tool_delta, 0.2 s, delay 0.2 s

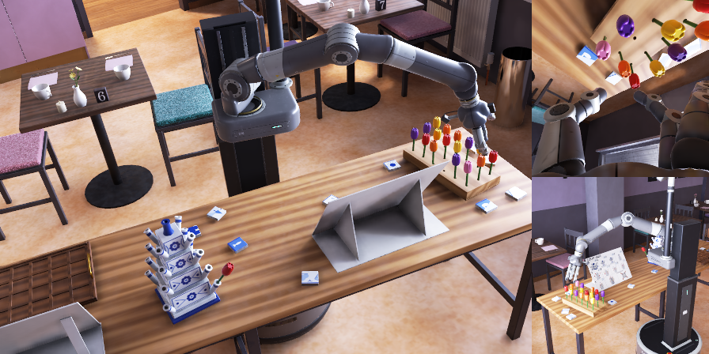R 632 1087 1531, 37 93 -1, 28 -10 95, 46, tips 0 -36 176, 30 122 159, 0 34 178, -30 122 160. Base. Camera 1296, -6 60 80, 99 10 0

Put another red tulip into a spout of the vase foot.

R483536552498498497501t500501500i500504496m500499500r500504496 B500500500
